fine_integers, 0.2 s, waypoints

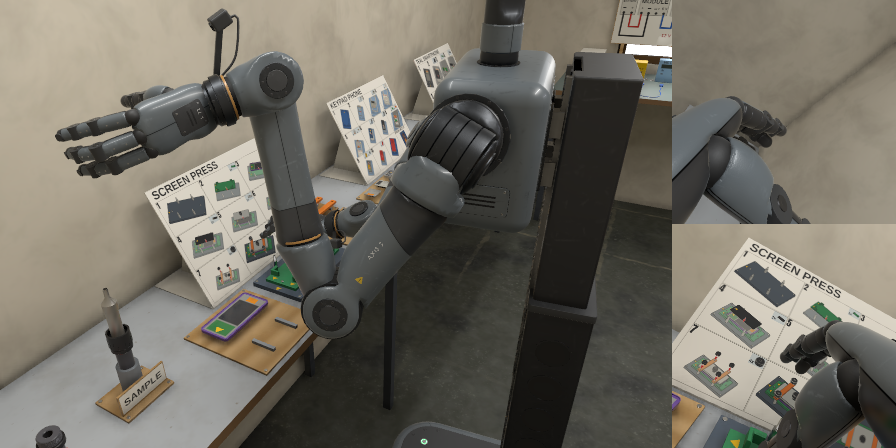R 489 -10 902, 56 11 -82, 82 -18 54, 95, tips 16 -9 123, 29 102 125, 6 103 124, -13 40 66. L 483 431 1347, 98 6 -17, 9 -98 16, 96, tips 17 13 122, 29 -106 123, 6 -107 125, -18 -107 121. Base. Camera -34 920 1545, 34 -81 -48, -93 -37 -3
48875,-1030,90167,20788,17896,7558,9463,1638,-858,12304,2868,10234,12463,560,10276,12424,-1311,4009,6585,48336,43098,134718,23355,2639,19840,9600,1685,1262,12196,2906,-10597,12349,560,-10689,12459,-1799,-10703,12099,0,0,0

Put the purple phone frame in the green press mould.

49955,4730,90298,20440,17723,8131,9418,1660,-817,12267,2830,10234,12464,560,10322,12420,-1319,4008,6623,48355,43149,134687,23346,2634,19844,9600,1683,1261,12197,2905,-10594,12350,560,-10686,12460,-1800,-10704,12098,-3,-1,-1
